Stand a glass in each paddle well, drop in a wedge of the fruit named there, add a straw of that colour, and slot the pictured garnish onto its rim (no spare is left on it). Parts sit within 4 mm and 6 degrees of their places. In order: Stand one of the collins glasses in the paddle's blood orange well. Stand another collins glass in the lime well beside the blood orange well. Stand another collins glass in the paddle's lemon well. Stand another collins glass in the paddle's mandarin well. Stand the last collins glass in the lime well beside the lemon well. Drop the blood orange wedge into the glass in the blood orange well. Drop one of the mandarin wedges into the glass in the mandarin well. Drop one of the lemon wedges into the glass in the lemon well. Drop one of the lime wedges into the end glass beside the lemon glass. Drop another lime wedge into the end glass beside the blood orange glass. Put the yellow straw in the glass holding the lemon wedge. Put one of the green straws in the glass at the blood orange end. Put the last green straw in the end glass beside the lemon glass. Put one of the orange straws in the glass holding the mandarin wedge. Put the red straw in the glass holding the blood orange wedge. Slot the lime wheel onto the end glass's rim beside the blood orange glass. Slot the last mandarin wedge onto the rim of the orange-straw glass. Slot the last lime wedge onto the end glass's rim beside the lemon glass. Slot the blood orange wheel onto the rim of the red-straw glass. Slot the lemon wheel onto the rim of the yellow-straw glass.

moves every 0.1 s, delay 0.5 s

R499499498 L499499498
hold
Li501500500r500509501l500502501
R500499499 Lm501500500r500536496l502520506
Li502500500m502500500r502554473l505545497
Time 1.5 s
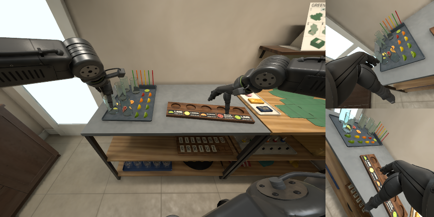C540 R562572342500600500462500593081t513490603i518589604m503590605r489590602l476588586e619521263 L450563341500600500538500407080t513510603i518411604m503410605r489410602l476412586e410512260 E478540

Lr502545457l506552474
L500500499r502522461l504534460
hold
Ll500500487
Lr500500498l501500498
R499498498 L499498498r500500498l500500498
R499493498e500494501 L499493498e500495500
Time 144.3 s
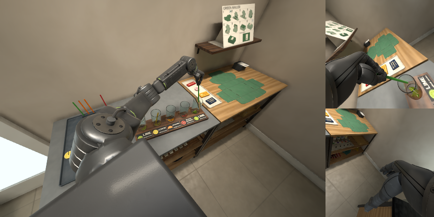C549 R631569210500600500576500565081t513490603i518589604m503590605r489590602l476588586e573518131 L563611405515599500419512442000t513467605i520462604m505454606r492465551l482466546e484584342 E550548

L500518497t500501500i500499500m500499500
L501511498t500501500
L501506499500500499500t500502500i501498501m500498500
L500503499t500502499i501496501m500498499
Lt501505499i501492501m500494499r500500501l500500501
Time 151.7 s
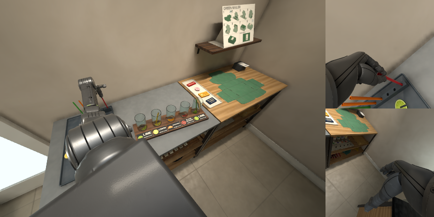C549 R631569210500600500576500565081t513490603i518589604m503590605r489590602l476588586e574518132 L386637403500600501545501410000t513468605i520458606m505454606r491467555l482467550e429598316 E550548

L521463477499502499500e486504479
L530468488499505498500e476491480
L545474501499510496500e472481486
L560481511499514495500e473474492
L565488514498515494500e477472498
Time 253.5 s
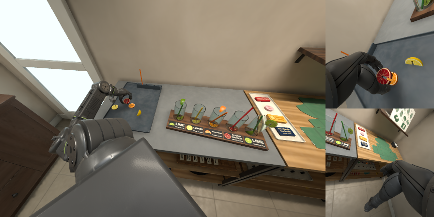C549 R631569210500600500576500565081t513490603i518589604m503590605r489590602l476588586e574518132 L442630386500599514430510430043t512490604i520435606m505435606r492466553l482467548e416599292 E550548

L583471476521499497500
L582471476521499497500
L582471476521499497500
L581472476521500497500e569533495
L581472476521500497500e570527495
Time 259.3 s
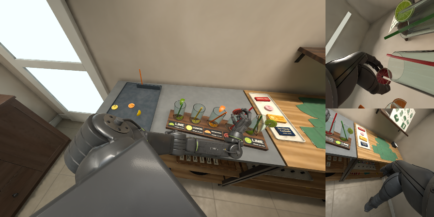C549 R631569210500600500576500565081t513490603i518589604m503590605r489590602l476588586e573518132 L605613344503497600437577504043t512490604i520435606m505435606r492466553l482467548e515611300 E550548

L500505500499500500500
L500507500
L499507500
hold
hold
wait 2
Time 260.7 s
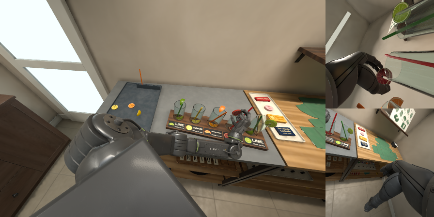C549 R631569210500600500576500565081t513490603i518589604m503590605r489590602l476588586e573518132 L605616344503498600437577503043t512490604i520435606m505435606r492466553l482467548e516611299 E550548

hold
L498505500
L498510500
L499513500e509495497
L499512500e509494498
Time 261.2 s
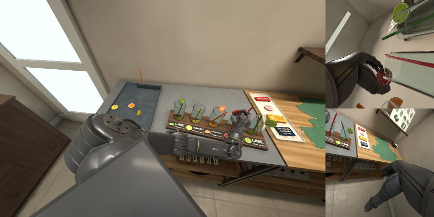C549 R631569210500600500576500565081t513490603i518589604m503590605r489590602l476588586e573518132 L605616344503498600437577503043t512490604i520435606m505435606r492466553l482467548e516610300 E550548

L498509500e508494499
L498506500e507495500
L498504500e505495500
Le505496501
Lt500499500i500501500m500501500
Lt500501500i500499500m500499500
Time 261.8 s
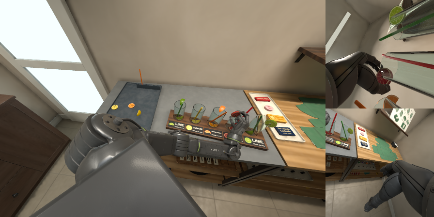C549 R631569210500600500576500565081t513490603i518589604m503590605r489590602l476588586e573518132 L605619343503498600437577504043t512490604i520435606m505435606r492466553l482467548e518609299 E550548

L498500501t500502500i500498500m500498500
Lt500502500i500497500m500497500
Lt500503500i500497500m500497500
Lt500505500i500492500m500493500r500500501l500500501
Lt500506500i500492500m500492500r500500502
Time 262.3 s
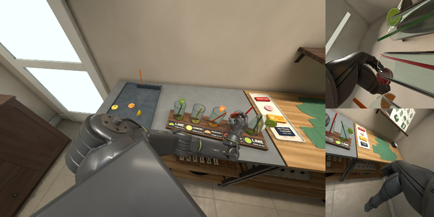C549 R631569210500600500576500565081t513490603i518589604m503590605r489590602l476588586e573518132 L605621343503498600437577504043t512490604i520435606m505434606r492466553l482467548e519608299 E550548

Lt500503500
Li500498499l501500501
Lr500500501l501500501
hold
L498499499l500500501
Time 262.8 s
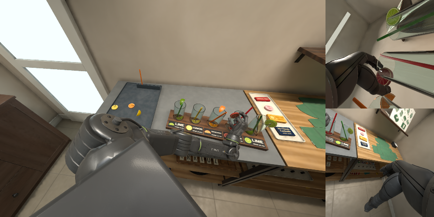C549 R631569210500600500576500565081t513490603i518589604m503590605r489590602l476588586e573518132 L605622344503498600437577504051t512494604i520430606m505430606r492466553l482467548e519607299 E550548

L498498496
L498497492
L498491485
L498483481
L497469485e486510502
L495455492e482513503
L490439501498499499500e478514506
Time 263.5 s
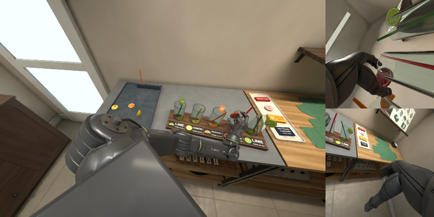C549 R631569210500600500576500565081t513490603i518589604m503590605r489590602l476588586e573518132 L605622344503498600437577503060t512497604i520425605m505424606r492466555l482467550e519608299 E550548

L482427509497499498500t501501500i500499500
L469425519494498498500
L456432527491498497500
L445451534487497497500
L439469537486497497500
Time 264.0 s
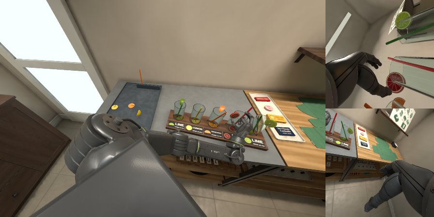C549 R631569210500600500576500565081t513490603i518589604m503590605r489590602l476588586e573518132 L605614338503499600437577503060t512497604i520425605m505424606r492466555l482467550e515611300 E550548

L443486535487497497500e462513504
L449498531488497497500e465513498
L449506531488496497500
L444511533487496497500
L436515536485496497500
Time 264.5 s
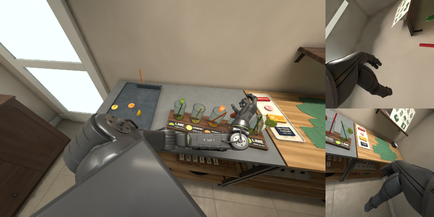C549 R631569211500600500576500565081t513490603i518589604m503590605r489590602l476588586e573518132 L594589345501509600438578493061t513498604i520424605m505424606r492466555l482467550e503615306 E550548

L429517538483496497500
L424518539482495496500
L421518538481495496500e439496507
L420518535481495496500e436492507
L419518533481495497500
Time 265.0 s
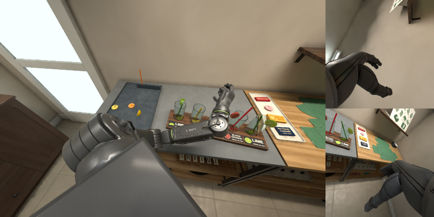C549 R631569210500600500576500565081t513490603i518589604m503590605r489590602l476588586e573518132 L573589358498527596442578477061t513498604i520424605m505424606r492466555l482467550e488620307 E550548

L419518531481495497500
L418518529480495497500
L417518527480495496500
L416518525480495496500
L415518522481495497500e437470485
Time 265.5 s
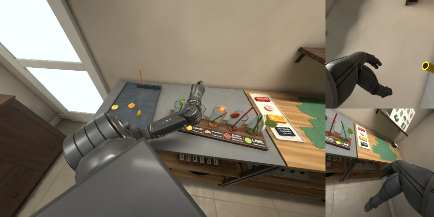C549 R631569210500600500576500565081t513490603i518589604m503590605r489590602l476588586e573518132 L544596372495549587447573456061t513498604i520424605m505424606r492466555l482467550e465620309 E550548

L415518520481495497500e441468481
L414519518481495497500e446467478
L413519516481495497500
L412519514481495497500
L412518512481495496500
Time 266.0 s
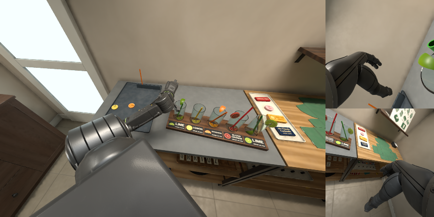C549 R631569210500600500576500565081t513490603i518589604m503590605r489590602l476588586e574518132 L513605382494571571453560435061t513498604i520424605m505424606r492466555l482467550e440613307 E550548

L412518510482495496500
L414517508482495497500
L420516505484495497500e481479485
L427514503485496498500e491492488
L433514502486496498500e498501491
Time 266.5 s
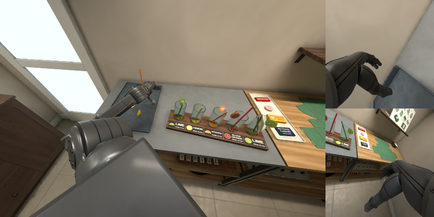C549 R631569211500600500576500565081t513490603i518589604m503590605r489590602l476588586e574518132 L480613389494587550459543420061t513498604i520424605m505424606r492466555l482467550e419600299 E550548

L435516501486496498500e499501495
L431521500486496497500e502504500
L428526500485496497500e502501506
L431532500486497497500
L440537500488497498500
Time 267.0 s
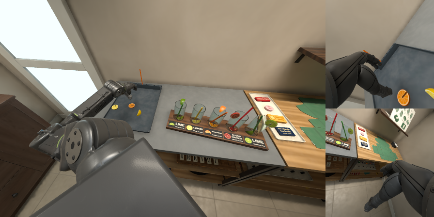C549 R631569211500600500576500565081t513490603i518589604m503590605r489590602l476588586e574518132 L448620391496596528466525409061t513498604i520424605m505424606r492466555l482467550e409590291 E550548

L457539500491498499500
L473536500
L487525499
L494514499
hold
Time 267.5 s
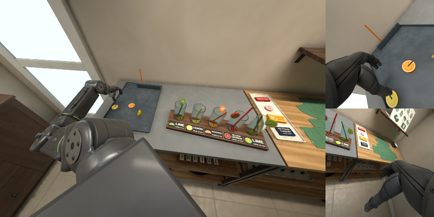C549 R631569211500600500576500565081t513490603i518589604m503590605r489590602l476588586e574518132 L424628391498599510471509405061t513498604i520424605m505424606r492466555l482467550e409591292 E550548

hold
hold
L500499500499500500500
hold
hold
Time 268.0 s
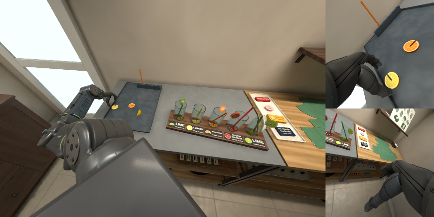C549 R631569210500600500576500565081t513490603i518589604m503590605r489590602l476588586e574518132 L410641390500600500473500404061t513498604i520424605m505424606r492466555l482467550e411592295 E550548

hold
hold
hold
L501499499
L502499499
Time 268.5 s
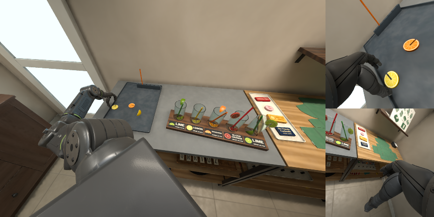C549 R631569210500600500576500565081t513490603i518589604m503590605r489590602l476588586e574518132 L410642390500600500473500404061t513498604i520424605m505424606r492466555l482467550e411592296 E550548

hold
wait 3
L500509500501499500500
L500517499
L500523499500498500500
L500524499
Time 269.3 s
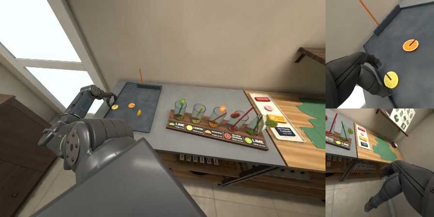C549 R631569210500600500576500565081t513490603i518589604m503590605r489590602l476588586e574518132 L410641390500600500473500404061t513498604i520424605m505424606r492466555l482467550e411592296 E550548

L500522500
L501519499t500497500i500504500m500503499
L501513499t500491500i500510500m500508499
L500508499t500488500i500513500m500512500
Lt500488500i500512500m500512500
Lt500491500i500505500m500505500
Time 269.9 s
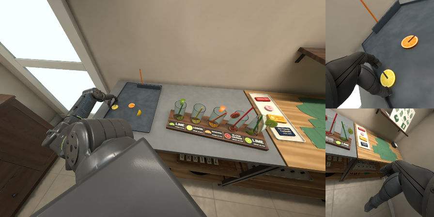C549 R631569210500600500576500565081t513490603i518589604m503590605r489590602l476588586e574518132 L410647390500600500474500403061t513498604i520424605m505424606r492466555l482467550e413594296 E550548

Lt500499500i499500500m500499500
Lt500498500i500501500m500499500r500500499l500500499
Lm500501500r500500498l500500498
Lm500501500
Lr500500498
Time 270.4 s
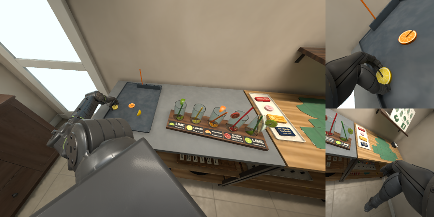C549 R631569211500600500576500565081t513490603i518589604m503590605r489590602l476588586e574518132 L410652390500600500475500403044t513490605i520434605m505433605r492466555l482467550e414596297 E550548

L500500500
L500497500
L500490500
L501482499500501500500t500496500i500502500m500502500l501499499
L505477496501507499500
L509478492501514499500
L513486490501520498500
L514496489501523498500
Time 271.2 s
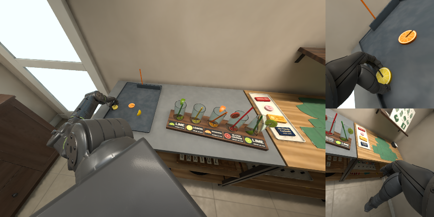C549 R631569211500600500576500565081t513490603i518589604m503590605r489590602l476588586e574518132 L410652390500600500475500403044t513490605i520434605m505433605r492466553l482467548e414596297 E550548

L514507489501523498500
L513514490501521498500
L509518493
L505519496500508499500
L502514498
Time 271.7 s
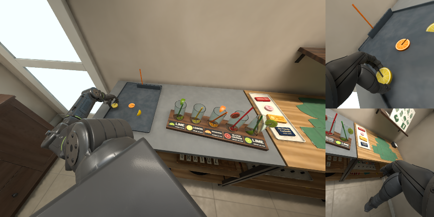C549 R631569211500600500576500565081t513490603i518589604m503590605r489590602l476588586e574518132 L413645388501600501461501408043t513490605i520434606m505434605r492466553l482466547e412594295 E550548

L501508499
hold
hold
hold
hold
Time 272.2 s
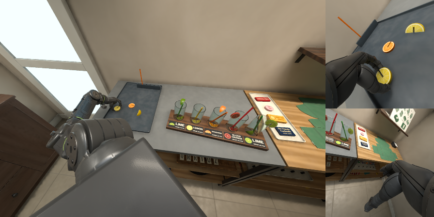C549 R631569210500600500576500565081t513490603i518589604m503590605r489590602l476588586e574518132 L417651385503600501442503418043t513490605i520434606m505434605r492466553l482466547e414596296 E550548

Lt501498500i500501500m500501500
L500500500t501500500i500499500m500501500
Lt500501500m500499500
L500499499t500502500i500498500m500498500
L500498499t500503500i500498500m500497500
L500495499t500504500i500497500m500497500
L500490500t500508500i500491500m500491500r500500501l500500501
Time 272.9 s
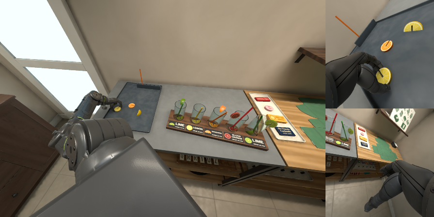C549 R631569211500600500576500565081t513490603i518589604m503590605r489590602l476588586e574518132 L417652385503600501442502419043t513490605i520434606m505434605r492466553l482466547e415596297 E550548

L500486500t500506500r500500502
L500488500l500501502
Lm500498500r500500502l500501502
hold
hold
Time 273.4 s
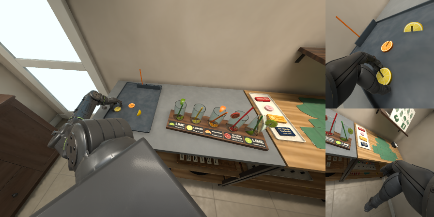C549 R631569210500600500576500565081t513490603i518589604m503590605r489590602l476588586e574518132 L417651385503600501442502419050t513493605i520431606m506430605r492466553l482466547e415596297 E550548

hold
L500499499
L501499499500499500500
L503499500499496501500e503505498
L506499501498491501500e510514496
L509498502497485502500e518525495
L509497503497477503500e527534494
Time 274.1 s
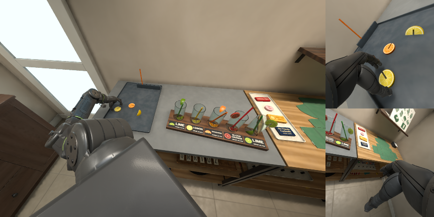C549 R631569210500600500576500565081t513490603i518589604m503590605r489590602l476588586e574518132 L417648385503600501442502419062t513499605i520424606m506423605r492466555l482467550e414595296 E550548

L506493504498469504500e535539494
L501490503499462503500e542541495
L496487502501458502500e546539497
L493487499502457501500e546534499
L491487496502460501500e541527500
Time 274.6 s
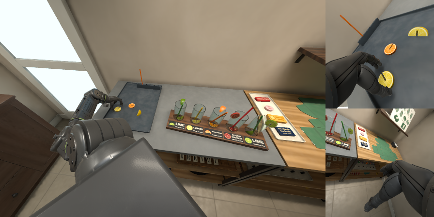C549 R631569210500600500576500565081t513490603i518589604m503590605r489590602l476588586e574518132 L419648386502600499448500415062t513499605i520424606m506423605r492466555l482467550e416598295 E550548

L492490495502468500500e532519501
L494493496501479500500e521511501
hold
hold
hold
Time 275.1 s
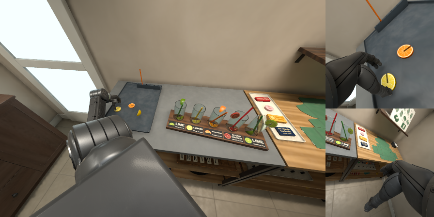C549 R631569210500600500576500565081t513490603i518589604m503590605r489590602l476588586e574518132 L419644387500600499498499400062t513499605i520424606m506423605r492466555l482467550e431613293 E550548

hold
hold
L500508499500501501500
L500517499
L500523498500502501500
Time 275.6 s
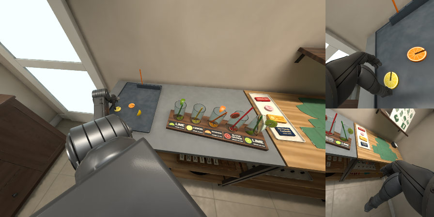C549 R631569210500600500576500565081t513490603i518589604m503590605r489590602l476588586e574518132 L417642386500600500522500402062t513499605i520424606m506423605r492466555l482467550e439618294 E550548

L499523498
L499521499
L500518499t500499500i500502500m500503500
L500514499t500493500i500507500m500508500
Lt500490500i500511500m500512500
L500504500t500490500i500511500m500512500
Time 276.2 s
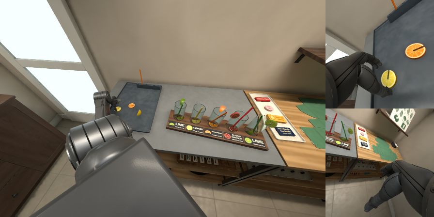C549 R631569210500600500576500565081t513490603i518589604m503590605r489590602l476588586e574518132 L417647385499600500521500402062t513499605i520424606m506423605r492466555l482467550e440619293 E550548

Lt500490500i500510500m500508500
Lt500499500i499506500m500505500
Li499501499m500501499
Lr500500498l500500499
L499503499l500500498
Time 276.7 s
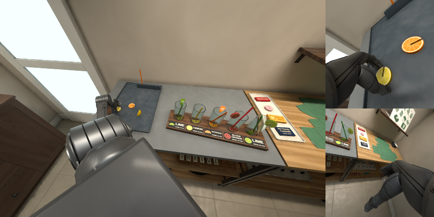C549 R631569211500600500576500565081t513490603i518589604m503590605r489590602l476588586e574518132 L417652385499600500520500402048t513492605i520432606m506431605r492466555l482467550e441620292 E550548

L499502499t501497500i500501500m500502500r500500498
L499501499
L499497500
L499490500
L502482500501501500500
L513473501502505504500
L527468503503510509500
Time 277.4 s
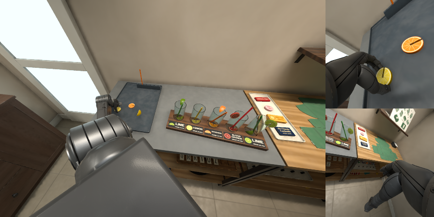C548 R631569211500600500576500565081t513490603i518589604m503590605r489590602l476588586e574518132 L417652385499600500520500402044t512491605i520435605m506435605r492466553l482467548e441619292 E550548

L546467506504516515500
L560468509506520519500t499497500i500502500r500499499l500499499
L565472510506522521500
L564476509506522520500
L559480508506521519500
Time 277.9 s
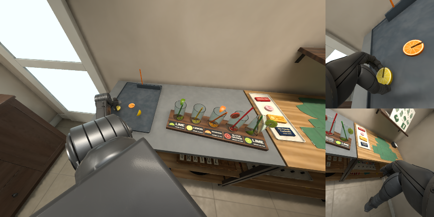C549 R631569210500600500576500565081t513490603i518589604m503590605r489590602l476588586e574518132 L418648385499600500519501402043t513491605i520435605m506435605r492466553l482467548e440619292 E550548

L556482506506520518500
L559481505506521519500
L565479504507523521500
L569478502507525523500
L571477500508526524500
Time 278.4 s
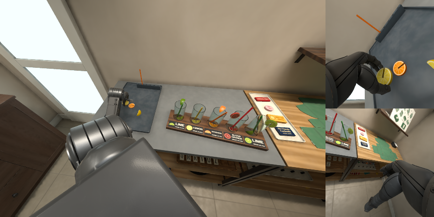C549 R631569210500600500576500565081t513490603i518589604m503590605r489590602l476588586e574518132 L437636389476596510493508401043t512491605i520435605m506435605r492465552l482466547e442620292 E550548

L571477497508527525500
L571477495508527525500
L570478491507527525500
L569478489507527525500
L567477486507527525500
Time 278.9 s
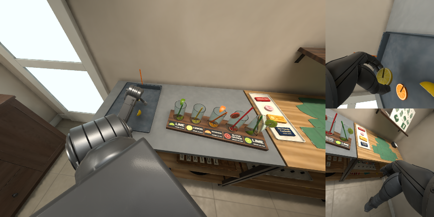C549 R631569210500600500576500565081t513490603i518589604m503590605r489590602l476588586e574518132 L461628392455585528462510408043t512491605i520435605m506435605r492465552l482466547e443619296 E550548

L566477484507527525500
L565477481507527525500e520492526
L564478478508527525500e534503514
L564478475508527525500e548516498
L563477472508527525500e559522485
